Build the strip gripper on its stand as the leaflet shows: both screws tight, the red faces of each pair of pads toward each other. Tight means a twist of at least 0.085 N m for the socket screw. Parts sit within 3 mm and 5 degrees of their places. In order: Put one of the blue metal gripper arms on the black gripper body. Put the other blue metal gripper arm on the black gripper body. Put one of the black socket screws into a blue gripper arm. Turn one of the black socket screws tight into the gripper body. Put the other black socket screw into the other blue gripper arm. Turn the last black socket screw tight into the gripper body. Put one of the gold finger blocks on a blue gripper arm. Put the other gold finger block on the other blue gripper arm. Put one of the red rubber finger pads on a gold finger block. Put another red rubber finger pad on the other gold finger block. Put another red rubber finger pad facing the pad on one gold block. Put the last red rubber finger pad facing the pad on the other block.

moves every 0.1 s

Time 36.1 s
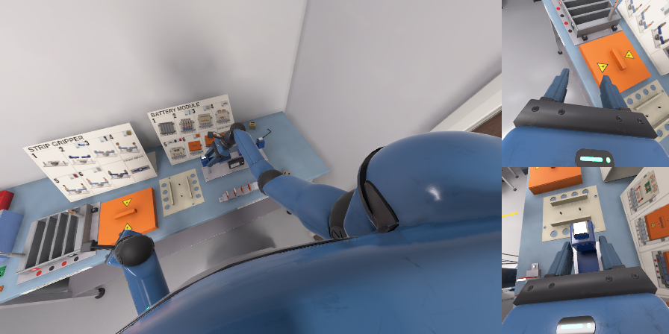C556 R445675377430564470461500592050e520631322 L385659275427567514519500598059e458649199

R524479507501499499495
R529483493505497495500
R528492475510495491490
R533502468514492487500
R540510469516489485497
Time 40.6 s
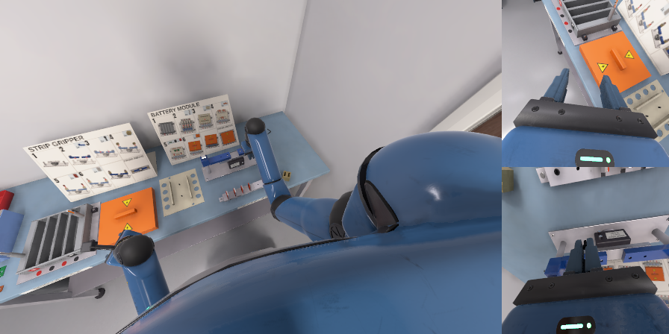C556 R500669383493599513413501450009e530643307 L385659275427567514519500598059e458649200

R487494536493466495500
R490497529494472494500
R492499521496479495500
R495500514497486496500
R498500507499493498500
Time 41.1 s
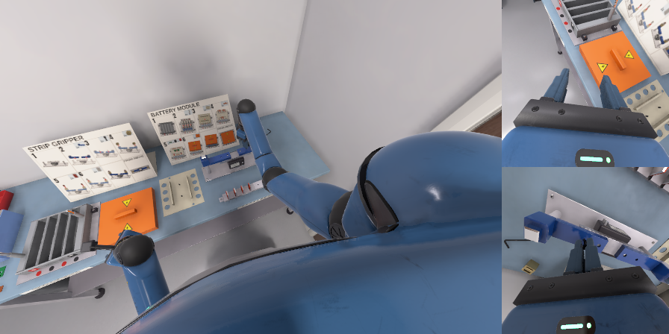C556 R495668398499600500446500416009e523629325 L385659275427567514519500598059e458649199

R500500502500498499500
R500500499
hold
hold
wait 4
R501501500
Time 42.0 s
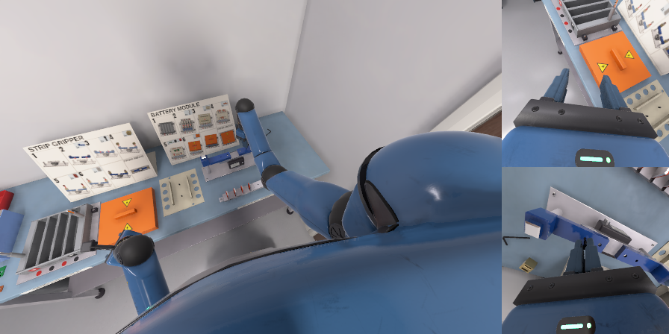C556 R495668398500600500448500415009e523629326 L385659275427567514519500598059e458649199

R501503500
R501504500
R501505500
R501505500
R500505500
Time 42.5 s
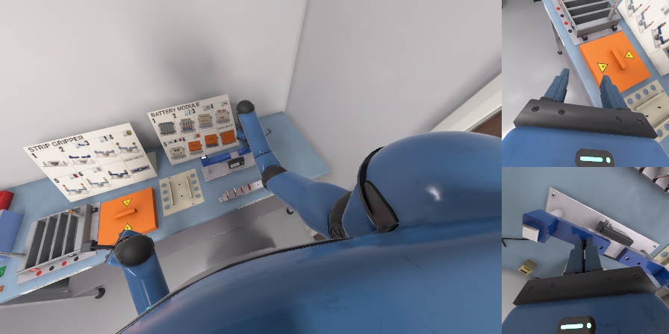C556 R495670398500600500447500415009e523629325 L385659275427567514519500598059e458649199

R500505500
R500505500
R500505500
R500505500
R500505500
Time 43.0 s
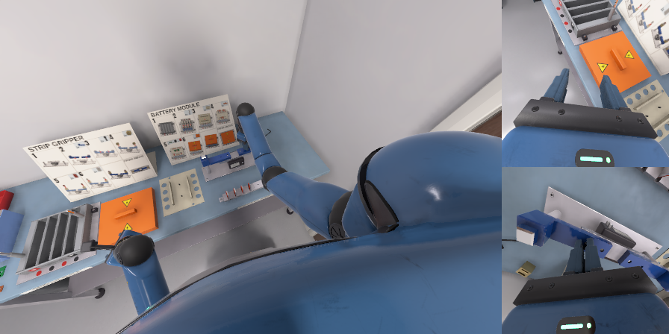C556 R495673398500600500447500415009e523630325 L385659275427567514519500598059e458649199

R500505500
R500504500
hold
hold
hold
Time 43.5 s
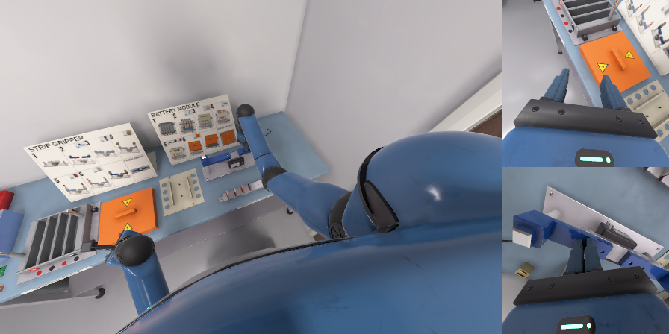C556 R495674399500600500448500415009e523630325 L385659276427567514519500598059e458649200

R501502500500522500500
R501502500500544500500
R501502500500552500500
R501502500500554500500
R501502500500554500500
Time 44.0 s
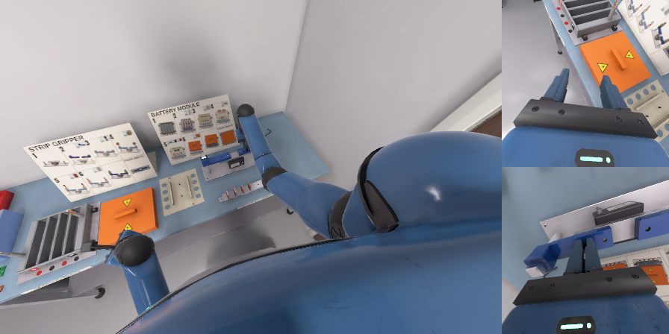C556 R495674398500600500402500481009e523630325 L385659276427567514519500598059e458649200

R501502500500554500500
R501502500500553500500
R501502500500553500500
R501502500500554500500
R501502500500554500500
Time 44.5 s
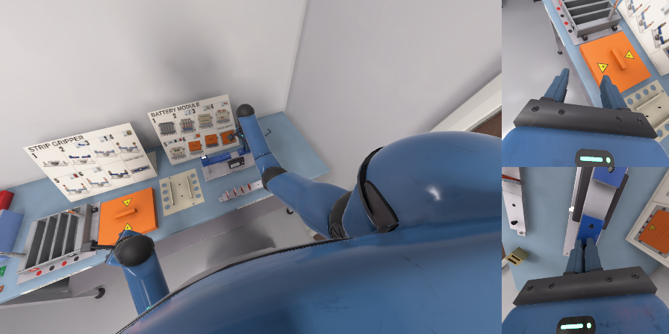C556 R495675398500600500424500565009e523630325 L385659276427567514519500598059e458649200

R501502500500553500500
R501502500500553500500
R501502500500554500500
R501502500500554500500
R501502500500553500500
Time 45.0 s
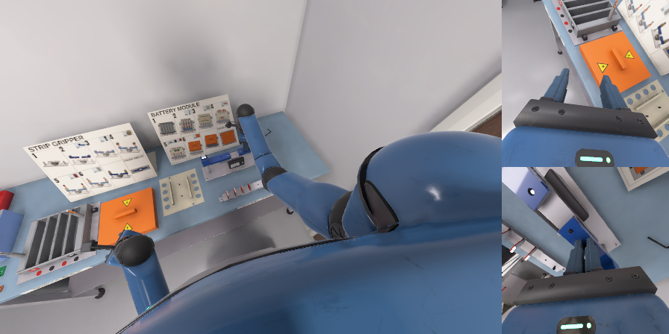C556 R495675398500600500524500597009e523630325 L385659276427567514519500598059e458649200

R501502500500553500500
R501502500500553500500
R501502499500550500510
R501502499500532500507
hold
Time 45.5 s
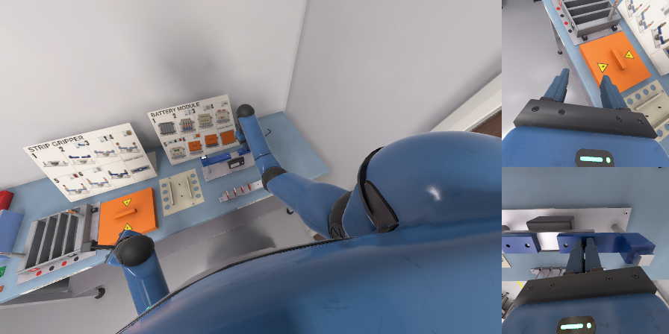C556 R495675398500600501585500553009e523630325 L385659275427567514519500598059e458649200

hold
hold
hold
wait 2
R501500500500477500500
R501500500500454500500
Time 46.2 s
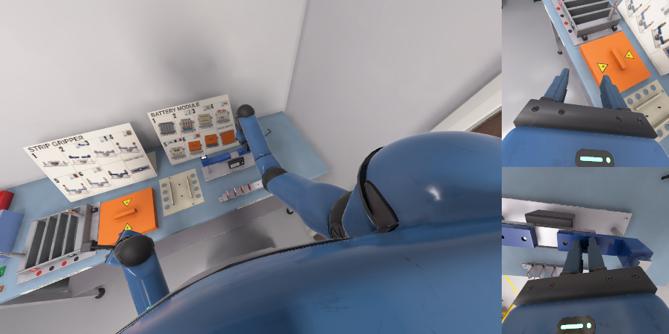C556 R495675398500600500577500564016e524630325 L385659275427567514519500598059e458649200

R500500500500446500500
R500500500500445500500
R500500500500444500500
R500500500500445500500
R500500500500445500500
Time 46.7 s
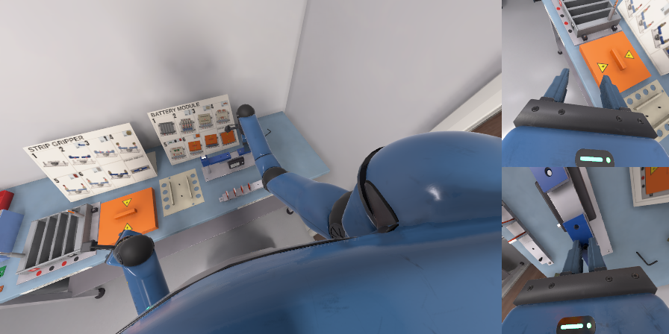C556 R495675398500600500474500597016e524630325 L385659275427567514519500598059e458649200

R500500500501445500500
R500500500500445500500
R500500500500445500500
R500499500500445500500
R500499500500445500500
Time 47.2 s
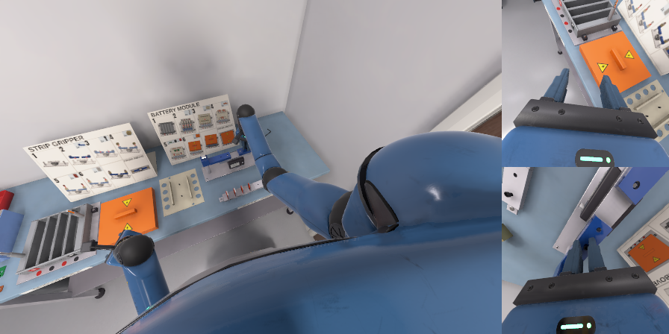C556 R495675398500600500403500526016e524630325 L385659275427567514519500598059e458649200

R500500501500445500500
R500500500500445500500
R500499500500444500500
R500499500501445500500
R500499500501445500500
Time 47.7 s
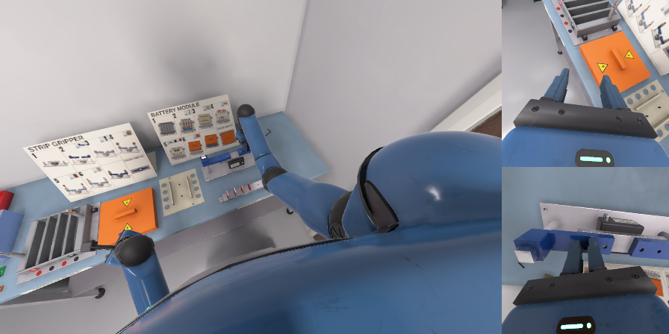C556 R495675398499600500429500429016e524630325 L385659275427567514519500598059e458649199

R500500499500445499500
R500500499500445499500
R500499500500445500500
R500499500500445500500
R500500500500445500500
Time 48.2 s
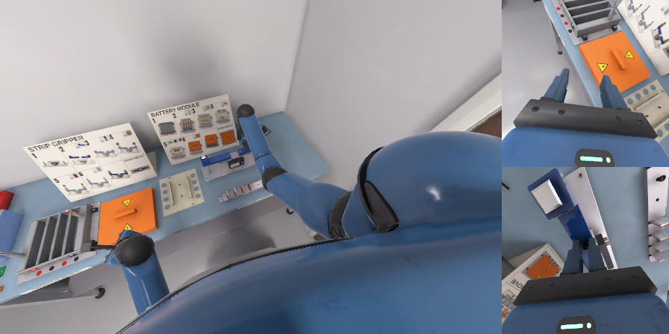C556 R495675398500600500526500403016e523630325 L385659275427567514519500598059e458649199

R500500500500445500500
R501499500500445500500
R501499500500445500500
R500500500501445500500
R500500500501445500500
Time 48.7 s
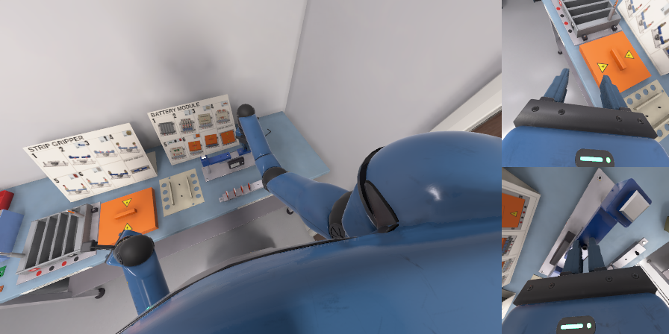C556 R495675398500600500597500474016e524630325 L385659275427567514519500598059e458649199

R500499499500448500500
R500499500500468500500
R500500500500489500500
hold
R500500500500500500485
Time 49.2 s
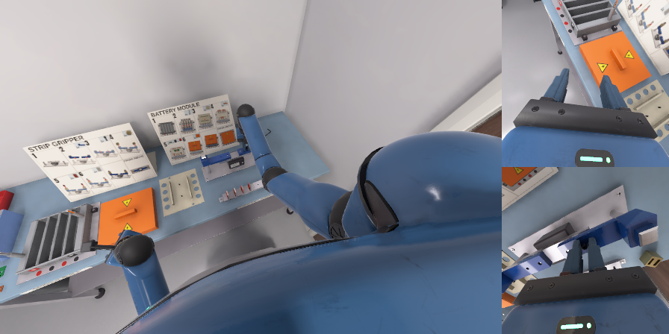C556 R495675398500600500599500513016e524630325 L385659275427567514519500598059e458649199

hold
hold
hold
hold
hold
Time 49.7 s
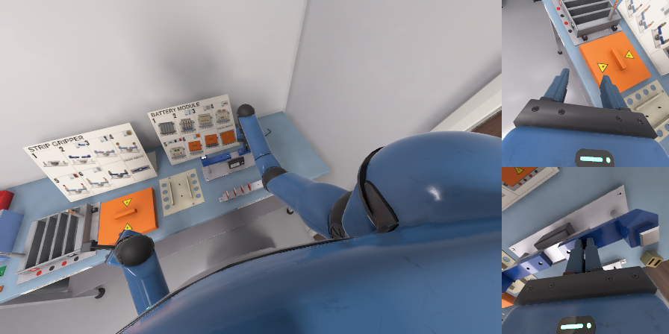C556 R495675398500600500599500513009e524630325 L385659275427567514519500598059e458649200

R501499500500524500500
R501499500500547500500
R501499500500554500500
R501499500500555500500
R501499500500556500500
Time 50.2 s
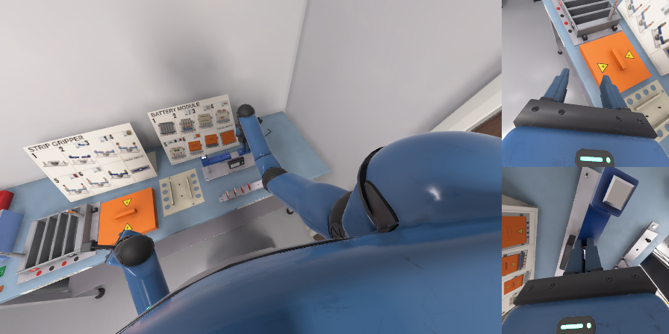C556 R495675398500600501574501433009e524630324 L385659275427567514519500598059e458649199

R501499500500555500500
R501499500499555500500
R501499500499556500500
R501499500500556500500
R501499500500555500500
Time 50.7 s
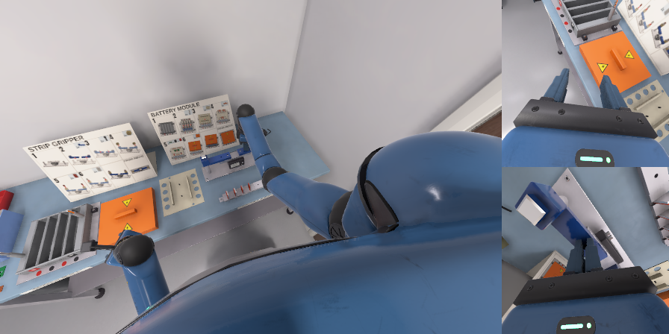C556 R495675398500600500490500401009e524630325 L385659275427567514519500598059e458649199

R501499500500555500500
R501499500500556500500
R501499500500556500500
R501499500500555500500
R501499499500555500500
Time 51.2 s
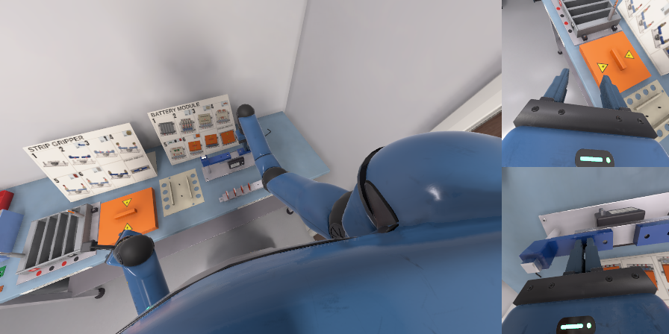C556 R495675398500600500405500469009e524630325 L385659275427567514519500598059e458649199

R501499499500555500500
R501499499500555500500
R501499499500556500500
R501499500500556501500
R501499500500555501500
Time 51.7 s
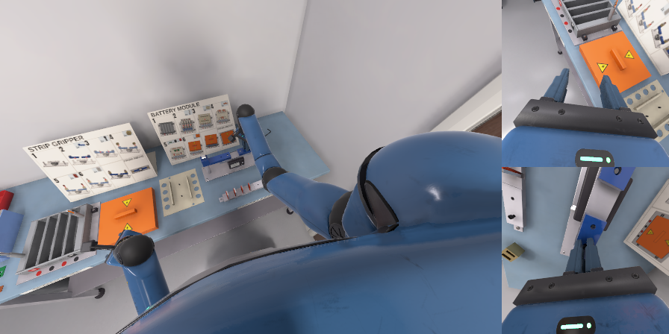C556 R495675398500600500426500567009e524630325 L385659275427567514519500598059e458649199

R501499500500555500500
R501499500500556500500
R501499500500555500500
R501499500500555500500
R501499500500555500500
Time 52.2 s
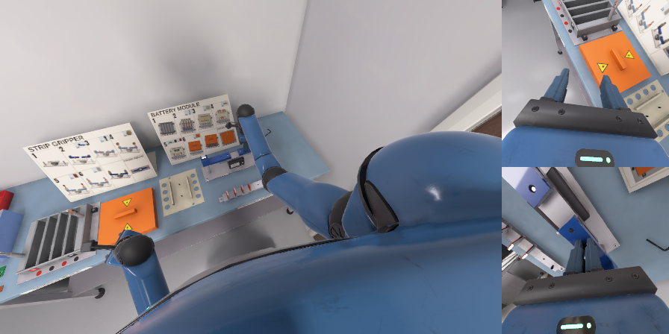C556 R495675398500600500521500598009e524630325 L385659275427567514519500598059e458649199

R501499500500555500500
R501498500500555500500
R501498500500552500510
R501498500500532500506
R501498500500511500500
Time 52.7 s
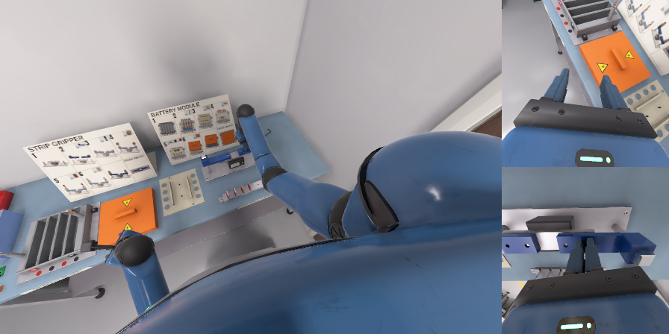C556 R495675398500600500585500553009e524630325 L385659275427567514519500598059e458649199

hold
hold
hold
R499500500500500500500
hold
R500500499
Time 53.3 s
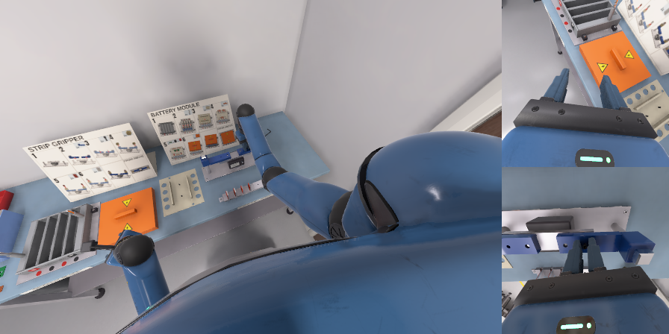C556 R495674398500600500585500552015e523630325 L385659275427567514519500598059e458649199

hold
hold
R500500500500477500500
R500500500500453500500
R500500500500445500500
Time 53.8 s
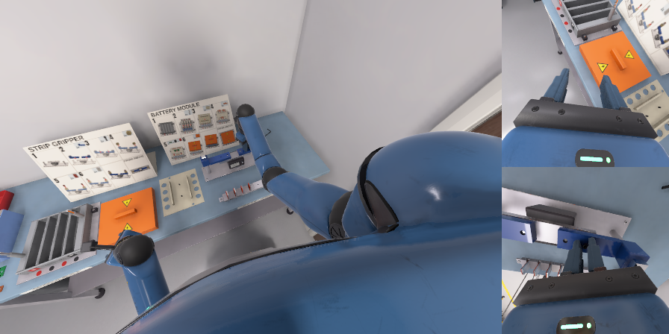C556 R495675398500600500562500578015e523630325 L385659275427567514519500598059e458649200

R500499500500445500500
R500499500500445500500
R500500500500445500500
R500500500500445500500
R500500500500445500500
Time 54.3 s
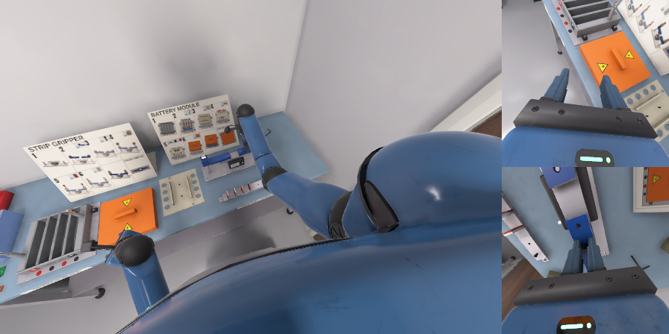C556 R495675398500600500464500593015e523630325 L385659275427567514519500598059e458649200

R500499500500445500500
R500499500500445500500
R500500500500445500500
R500500500500445500500
R500500499500445500500
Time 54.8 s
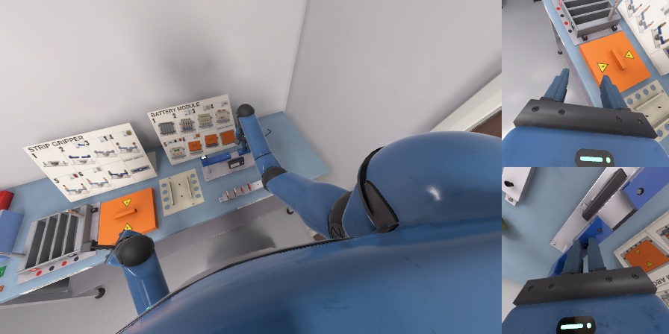C556 R495675398500600500401500516015e523630325 L385659275427567514519500598059e458649200

R500499499500445500500
R500500500500445500500
R500500500500445500500
R501500500500445500500
R501499500500445500500
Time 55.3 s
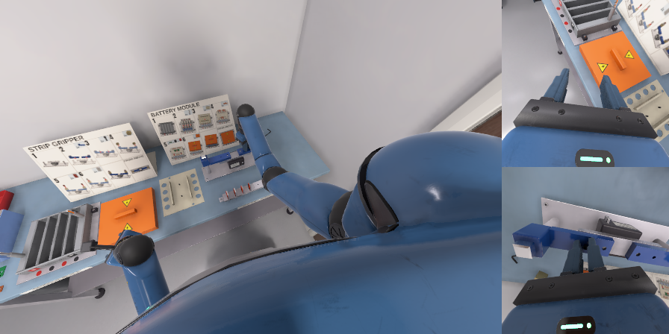C556 R495675398500600500437500422015e524630325 L385659275427567514519500598059e458649199

R500499500501445500500
R500500500501445500500
R500500499500445499500
R500500500500444499500
R500500500500444500500
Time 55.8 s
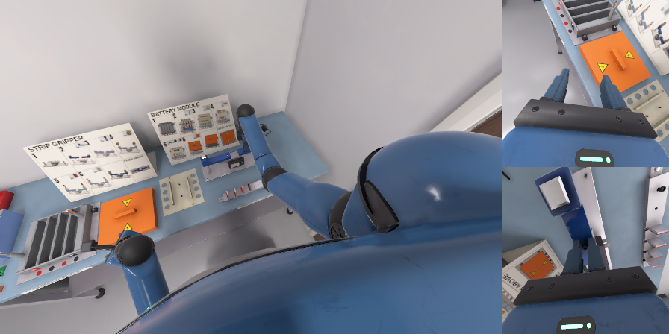C556 R495674398500600500536500407015e523630325 L385659275427567514519500598059e458649200

R500500500500445500500
R500499500500445500500
R500499500500445500500
R500500500500445500500
R500500500500449500500
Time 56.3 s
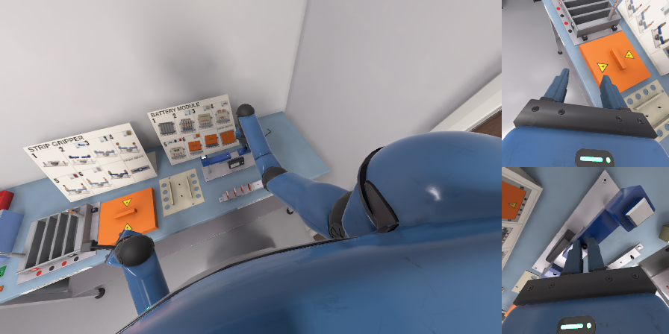C556 R495675398500600500599500485015e523630325 L385659275427567514519500598059e458649200

R500499500500468500500
hold
hold
R500500499500500500485
hold
hold
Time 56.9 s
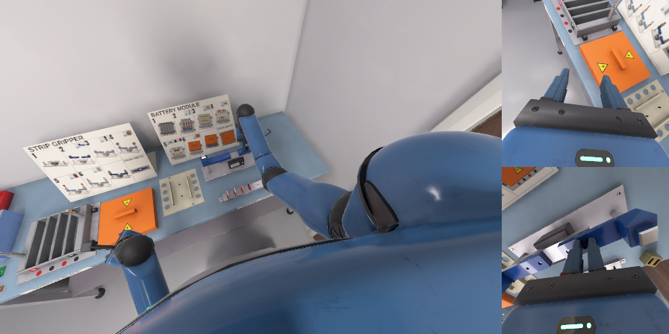C556 R495674398500600500599500513015e523630325 L385659275427567514519500598059e458649199

hold
hold
hold
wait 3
R501500500500523500500
R501500500500547500500
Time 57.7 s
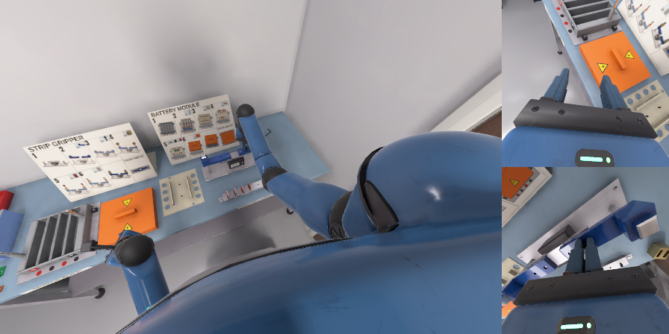C556 R495674398500600500599500489009e524630325 L385659275427567514519500598059e458649200

R501500500500555500500
R501500500500555500500
R501500500500555500500
R501500500500555500500
R501500500500555500500
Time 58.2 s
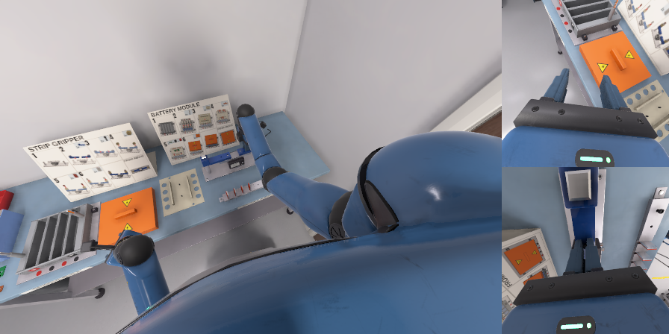C556 R495675398500600500541500409009e524630325 L385659275427567514519500598059e458649199

R501500500500555500500
R502500500500556500500
R502499500500556500500
R502499500500555500500
R501499499500555500500
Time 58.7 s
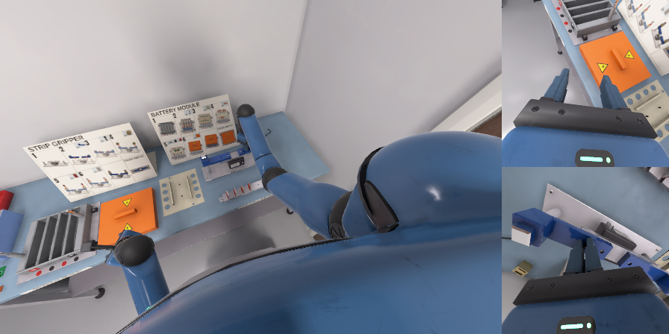C556 R495675398500600501441500419009e524630324 L385659275427567514519500598059e458649199

R501499499499555500500
R501499499499555500500
R501499499500556500500
R501499499500555500500
R501499499500555500500
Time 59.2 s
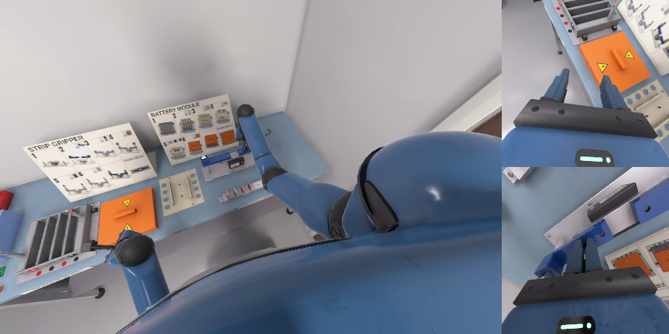C556 R495675398500600501401500510009e524630324 L385659275427567514519500598059e458649199

R501499499500555500500
R501499499500555500500
R501499499500555500500
R501499499500556501500
R501499499500556501500
